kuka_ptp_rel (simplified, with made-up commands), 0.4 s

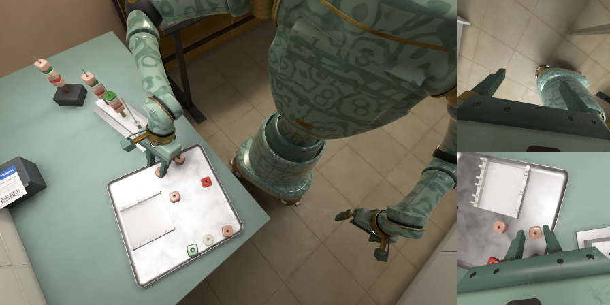R joints 70 63 -75 117 73 -83 -96, 523 -298 813, 43 -2 -90, -4 -100 0, 38. L joints -9 34 -4 124 71 -120 62, 305 323 674, 0 0 -100, 0 -100 0, 110. Torso joints 247. Base. Camera 606 -28 1413, -37 -19 -91, -54 84 5

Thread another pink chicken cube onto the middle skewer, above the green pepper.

R: PTP_REL {A1 -0.57, A2 -0.57, A3 -0.23, A4 -0.84, A5 -0.96, A6 0.75, A7 -0.23}
